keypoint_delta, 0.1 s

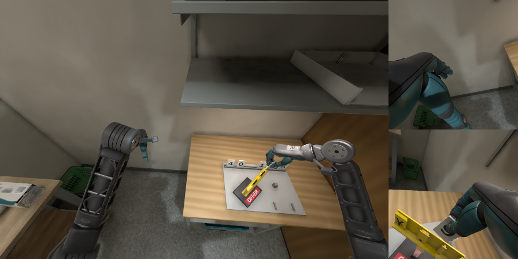R 348 529 292, -16 99 -4, -74 -9 67, 0, tips 16 41 124, 20 55 125, 4 52 125, -13 48 122. L -213 467 336, 0 100 0, 28 0 -96, 96, tips 15 12 123, 21 -106 124, 4 -106 125, -13 -107 122. Base. Camera 858, 0 72 69, 100 0 0

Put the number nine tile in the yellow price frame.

R500503503503500494502500492t500517493i500489495m500494497r500498499 L500500500 B500500500
